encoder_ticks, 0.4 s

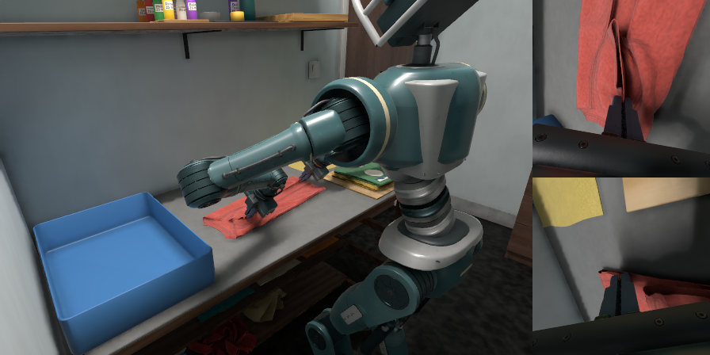R joints 59 37 -92 99 -160 60 -12, 540 -137 23, 66 5 -75, -75 -8 -66, 3. L joints 56 59 -95 126 -163 70 0, 419 227 42, 59 5 -81, -80 -8 -59, 3. Torso joints 409. Base. Camera -358 740 570, 73 -55 -40, -62 -79 -4
2725,2472,996,3173,222,2727,1911,3,2684,2715,971,3478,194,2848,2052,3,409,0,0,2048

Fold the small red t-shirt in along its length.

2727,2473,997,3178,225,2732,1910,18,2687,2717,973,3482,198,2851,2050,18,409,0,0,2048
